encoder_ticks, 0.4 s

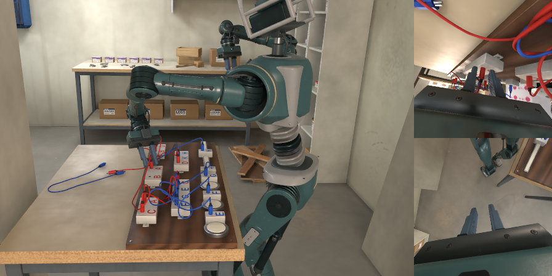R joints 142 68 -122 103 -55 111 63, 343 -347 1157, -25 12 -96, 44 90 0, 26. L joints 100 35 -128 92 -70 101 14, 369 293 918, -57 40 -72, -57 -82 0, 26. Torso joints 414. Base. Camera -364 1332 1432, 42 -85 -31, -89 -45 3
3661,2827,662,3225,1427,3309,2761,26,3189,2451,591,3091,1249,3196,2204,26,414,0,0,2048

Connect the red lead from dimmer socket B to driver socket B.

3661,2827,662,3225,1426,3308,2760,26,3189,2433,601,3063,1258,3207,2195,26,414,0,0,2048
